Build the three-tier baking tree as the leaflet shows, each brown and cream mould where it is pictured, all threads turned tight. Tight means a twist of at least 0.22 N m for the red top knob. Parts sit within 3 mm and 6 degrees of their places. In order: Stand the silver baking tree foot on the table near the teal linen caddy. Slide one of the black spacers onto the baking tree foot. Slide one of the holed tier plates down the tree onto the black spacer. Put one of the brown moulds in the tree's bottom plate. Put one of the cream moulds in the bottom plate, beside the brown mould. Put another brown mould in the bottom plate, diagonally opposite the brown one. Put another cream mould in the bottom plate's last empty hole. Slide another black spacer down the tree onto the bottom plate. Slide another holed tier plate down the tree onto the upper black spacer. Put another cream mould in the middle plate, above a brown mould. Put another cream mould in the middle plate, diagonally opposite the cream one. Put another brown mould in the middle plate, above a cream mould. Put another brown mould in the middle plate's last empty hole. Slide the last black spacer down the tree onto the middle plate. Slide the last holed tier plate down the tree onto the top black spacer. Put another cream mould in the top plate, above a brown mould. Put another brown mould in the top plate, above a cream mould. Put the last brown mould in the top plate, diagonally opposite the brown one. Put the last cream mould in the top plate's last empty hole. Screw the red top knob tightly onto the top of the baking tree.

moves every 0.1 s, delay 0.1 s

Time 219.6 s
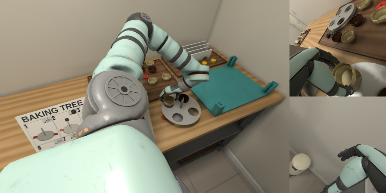C549 R645556145500600500592500539080t513490603i518589604m503590605e565548111 L528632361500600500600500494052t513494605i518428606m503429605e493546363 E567548

L501511501500500499500
L500513500
L499512500t499495500i500503500m500502500
L499506500t500498500i500501500m500501500
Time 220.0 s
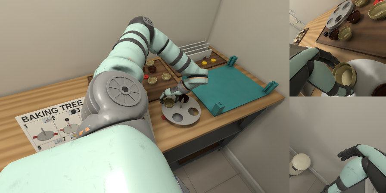C549 R645556145500600500592500539080t513490603i518589604m503590605e565548111 L528637361501600500600499494052t513494605i518428606m503429605e495548363 E567548

Lt500501500i500499500m500499500
Lt500501500i500498500m500499500
Lt500502500i500498500m500498500
Lt500502500i500497500m500497500
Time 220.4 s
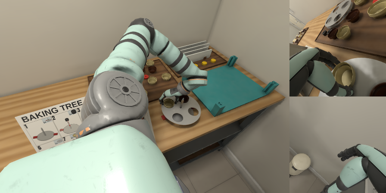C549 R645556145500600500592500539080t513490603i518589604m503590605e565548111 L528638361501600500600499494055t513495605i518427606m503427605e495549363 E567548

Lt500503500m500497500
Li500498500m500496500
hold
Li500499500
Lm501500500
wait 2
L499492500
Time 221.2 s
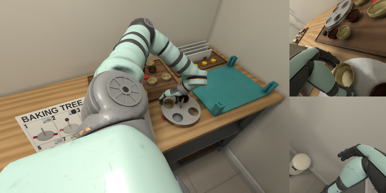C549 R645556145500600500592500539080t513490603i518589604m503590605e565548111 L528638361501600500600499494062t513498605i518424606m503423605e495549363 E567548

L497485502t500503500i500497500m500497500
L487482512500499500500
L475482522500498500500m500498500
L466490531500497500500
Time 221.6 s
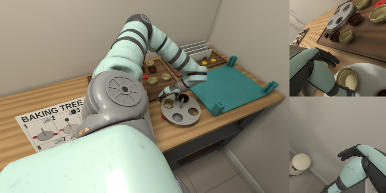C549 R645556145500600500592500539080t513490603i518589604m503590605e565548111 L526633363501600500600499494067t512500605i518421606m504421606e491546364 E567548

L460500536500496501500
L459505538500496501500
L460506538501497500500
L459506537501497500500
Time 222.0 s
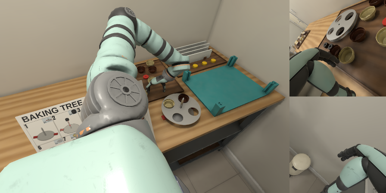C549 R645556145500600500592500539080t513490603i518589604m503590605e565548111 L510632378500600500600500500068t512501605i518421606m504420606e480542363 E567548

L459506537500497500500
L462505535500497500500
L466504530501497501500
L475503522
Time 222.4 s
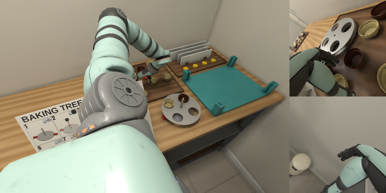C549 R645556145500600500592500539080t513490603i518589604m503590605e565548111 L493636394500600499600500505068t512501605i518421606m504420606e474542363 E567548

L485501514501499500500
L493500506
hold
hold
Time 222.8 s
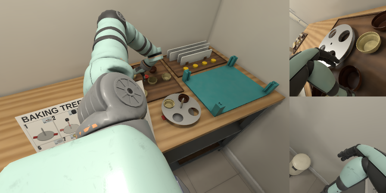C549 R645556145500600500592500539080t513490603i518589604m503590605e565548111 L485637401500600500600500507068t512501605i518421606m504420606e473543363 E567548

hold
hold
L499504500
L499509501t500498500i500501500m500502500
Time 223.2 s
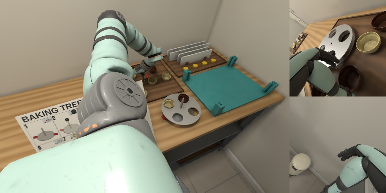C549 R645556145500600500592500539080t513490603i518589604m503590605e565548111 L485637401500600500600500507068t512501605i518421606m504420606e473543363 E567548

L500511501t500496500i500504500m500505500
L500511500t500496500
L499506500t500496500i500504500m500505500
Lt500496500i500503500m500505500
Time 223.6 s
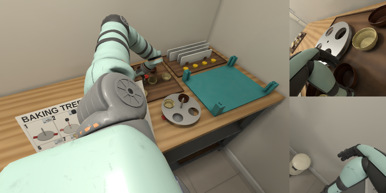C549 R645556145500600500592500539080t513490603i518589604m503590605e565548111 L485642402500600500600500507061t513498605i518424606m504424606e475547363 E567548

Lt500496500i500504500m500505500
Lt500496500m500505500
Lt500501500i500504500m500500499
Li500504500
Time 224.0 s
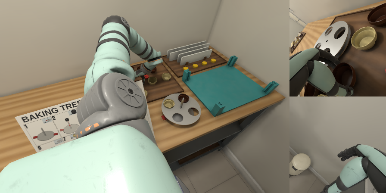C549 R645556145500600500592500539080t513490603i518589604m503590605e565548111 L485643402500600500600500507054t513495605i518428606m504429606e475547363 E567548

Lt500498500i500499500m500501500
Lt500492500i500501500m500503500
L500498499t500491500i500502500
L499493499i500504500
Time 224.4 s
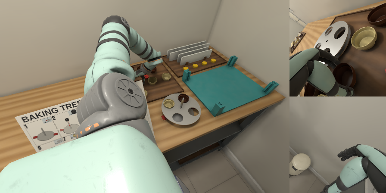C549 R645556145500600500592500539080t513490603i518589604m503590605e565548111 L485643402500600500600500507054t513495605i518428606m504429605e475547363 E567548

L499485498m500504500
L502475492500502500500
L506468483500504500500
L511470470500507500500
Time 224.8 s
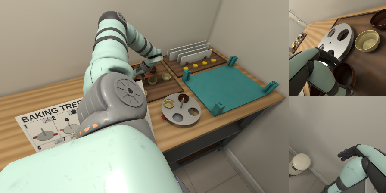C549 R645556145500600500592500539080t513490603i518589604m503590605e565548111 L486637400500600500600500505052t513494605i518429606m504429605e472543362 E567548

L516477459499509500500
L519486454499510500500
L520493452499511500500
L524496453499511500500
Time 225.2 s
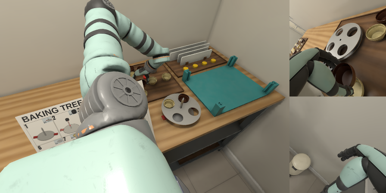C549 R645556145500600500592500539080t513490603i518589604m503590605e565548111 L493627385500600501600500492052t513494605i518429606m504429606e466535360 E567548

L527498455499512500500
L531498458499512500500
L535498460499511500500e532509506
L538499463499511500500e537511506
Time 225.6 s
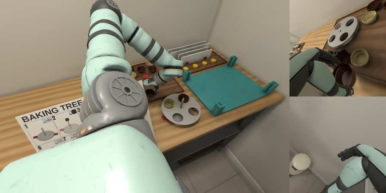C549 R645556145500600500592500539080t513490603i518589604m503590605e565548111 L505626365500600501597500474052t513494605i518429606m504429606e471537362 E567548

L540499467500512500500e541513504
L541500468499511500500
L541502470499511500500
L537505474500510500500
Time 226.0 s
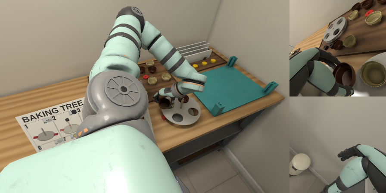C549 R645557145500600500592500539080t513490603i518589604m503590605e565548111 L523627350500600500591500458052t513494605i518429606m504429606e490542364 E567548

L530509479500508499500
L519512487499505499500
L507511494
L501506498500501499500
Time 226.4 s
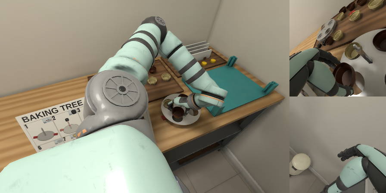C549 R645557145500600500592500539080t513490603i518589604m503590605e565548111 L536631341499600500585501447052t513494605i518429606m504429606e505549361 E567548

hold
hold
hold
hold
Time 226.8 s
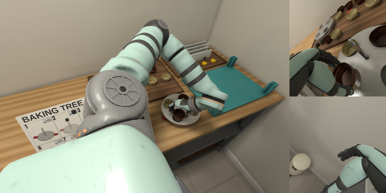C549 R645557145500600500592500539080t513490603i518589604m503590605e565548111 L537632340500600500584500446052t513494605i518429606m504429606e507550361 E567548

hold
L498499501
L498499502
hold
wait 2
